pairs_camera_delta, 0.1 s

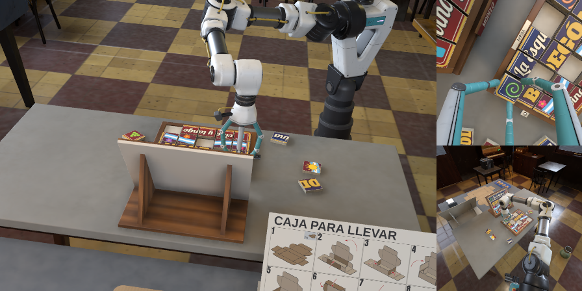R 62 45 1590, -7 84 54, 12 -53 84, 56, tips 0 -31 198, 31 18 199, -31 19 199. Base. Camera 936, 6 -84 -54

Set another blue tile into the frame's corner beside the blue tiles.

position x=-1 y=+7 z=+3 rotation rx=+0.0 ry=+0.4 rz=+0.3 grip=-15 thumb thumb_x=+0 thumb_y=+3 thumb_z=-1 index index_x=-15 index_y=-4 index_z=-3 middle middle_x=+15 middle_y=-4 middle_z=-3 | base forward=+0 left=+0 turn_left=+0.0
